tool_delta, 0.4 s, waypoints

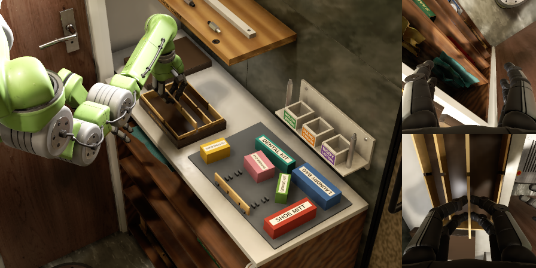R -107 1284 1568, 7 100 6, -85 9 -52, 0, tips 18 -7 146, 18 8 146, -18 8 146, -18 -7 146. L -306 1382 1498, 32 93 19, -93 27 24, 126, tips 18 74 147, 18 -74 147, -18 -74 147, -18 74 147. Base. Camera 2152, -1 68 74, 100 1 0

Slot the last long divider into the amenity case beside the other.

R500500514500498499500t500517491i500475486m500475486r500524486 L500499500500500500500 B500500500
